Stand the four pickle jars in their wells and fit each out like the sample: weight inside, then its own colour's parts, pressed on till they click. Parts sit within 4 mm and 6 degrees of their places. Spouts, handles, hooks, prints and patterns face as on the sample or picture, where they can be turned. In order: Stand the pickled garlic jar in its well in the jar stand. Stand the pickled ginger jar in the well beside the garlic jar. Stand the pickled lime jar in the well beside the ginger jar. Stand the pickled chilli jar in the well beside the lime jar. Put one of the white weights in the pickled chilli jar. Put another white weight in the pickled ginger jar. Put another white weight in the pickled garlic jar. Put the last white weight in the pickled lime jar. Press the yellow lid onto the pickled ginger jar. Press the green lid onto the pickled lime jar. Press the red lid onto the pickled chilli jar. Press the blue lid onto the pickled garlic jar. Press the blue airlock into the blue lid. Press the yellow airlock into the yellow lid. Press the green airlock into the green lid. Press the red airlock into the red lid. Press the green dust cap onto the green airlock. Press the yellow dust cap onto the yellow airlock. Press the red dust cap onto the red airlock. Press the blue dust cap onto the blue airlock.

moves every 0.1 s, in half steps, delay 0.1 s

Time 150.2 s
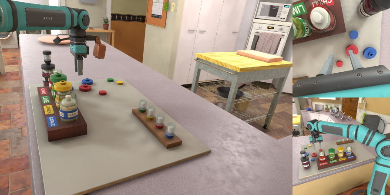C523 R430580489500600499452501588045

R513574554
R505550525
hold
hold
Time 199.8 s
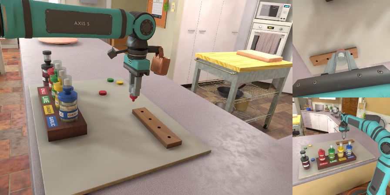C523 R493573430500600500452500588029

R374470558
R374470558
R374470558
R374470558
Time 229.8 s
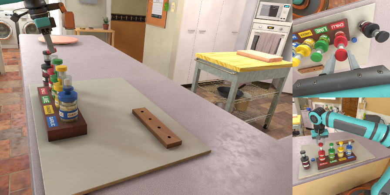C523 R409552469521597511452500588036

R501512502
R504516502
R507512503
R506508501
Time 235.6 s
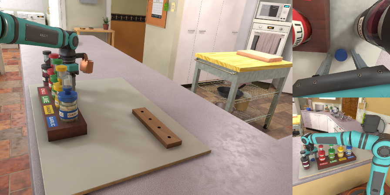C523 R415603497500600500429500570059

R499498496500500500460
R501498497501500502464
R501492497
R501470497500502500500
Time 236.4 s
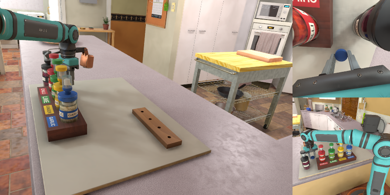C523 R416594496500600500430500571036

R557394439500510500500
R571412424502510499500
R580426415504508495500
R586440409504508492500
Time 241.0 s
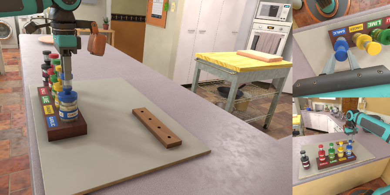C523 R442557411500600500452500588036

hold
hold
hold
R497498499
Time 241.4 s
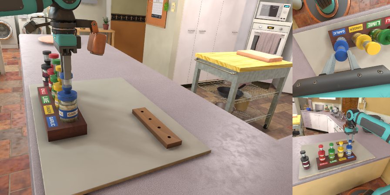C523 R442556411500600500452500588036

R499502498500500500515
R499504498
R499502498
hold
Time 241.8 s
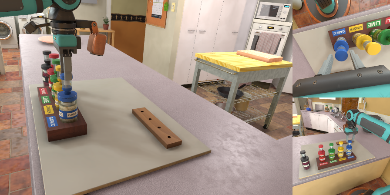C523 R442557410500600500452500588051

R497494499
R497474499
R496448498500500500540
R488418494500500500540
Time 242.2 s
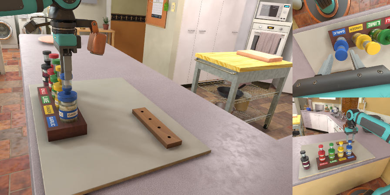C523 R442555411500600500452500588055

R476398487500500500540
R456392475500500500523
R437398466
R433418463
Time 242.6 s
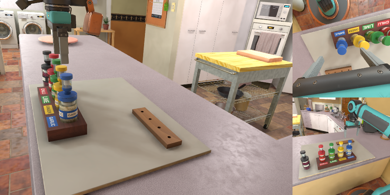C523 R438540408500600500452500588110

R440436466
R461462478
R479480488
hold
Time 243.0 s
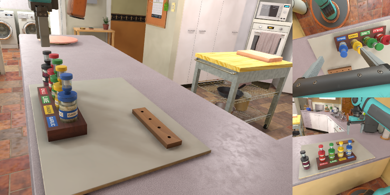C523 R429530403500600500452500588110

hold
hold
hold
hold
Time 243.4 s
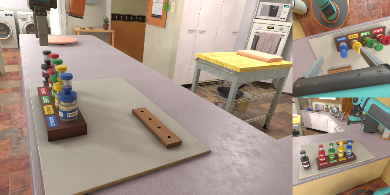C523 R429530403500600500452500588110

hold
hold
hold
hold
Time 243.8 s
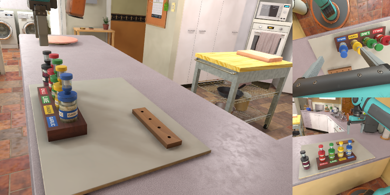C523 R429530403500600500452500588110

done
